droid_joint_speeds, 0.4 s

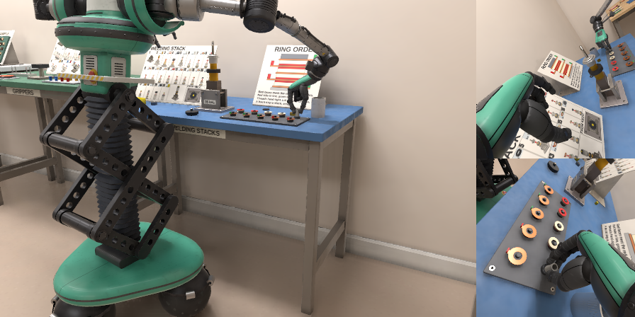R joints 88 62 -111 53 142 -76 -115, 478 -449 791, 0 0 -100, -1 100 0, 8, tips 15 33 124, 24 55 126, 6 56 125, -10 41 61, -22 40 56. L joints -3 93 11 119 138 -40 -52, 455 217 1040, 21 -37 -91, -46 78 -42, 47, tips 15 -4 125, 15 -90 125, 7 -43 74, -10 -40 66, -22 -39 60. Torso joints 240. Base. Camera -790 -1147 1049, 76 58 -30, 61 -79 -1

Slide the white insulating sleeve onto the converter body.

[0.15, 0.12, 0.03, 0.18, -0.11, -0.05, 0.16, 1.00, 0.000, 0.000, 0.000, 0.000, 0.000, 0.000, 0.000, 0.000, 0.000, 0.000, 0.000, 0.000, 0.000, 0.000, 0.000, 0.01, -0.01, 0.00, 0.00, -0.01, -0.01, 0.01, 0.50, 0.000, 0.000, 0.000, 0.000, 0.000, 0.000, 0.000, 0.000, 0.000, 0.000, 0.000, 0.000, 0.000, 0.000, 0.000, 0.000, 0.000, 0.000, 0.000]
